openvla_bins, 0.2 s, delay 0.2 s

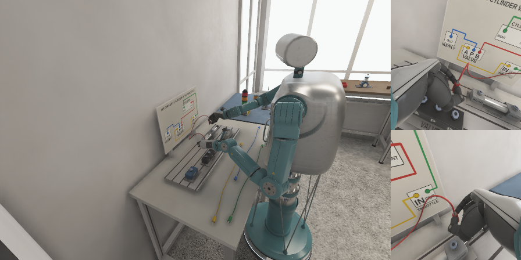R 100 -56 1356, -73 65 21, -18 -48 86, 3, tips 17 34 106, 18 58 108, 6 45 63. L 60 79 1125, -3 2 100, 99 -11 3, 3, tips 18 -34 106, 18 -58 107, 7 -45 62. Base. Camera 1589, -9 -87 -49

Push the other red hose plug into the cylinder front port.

128 128 127 128 128 128 0 128 128 128 128 128 128 128 128 128 129 128 128 128 128 128 0 128 128 128 128 128 128 128 128 128 128 128 128
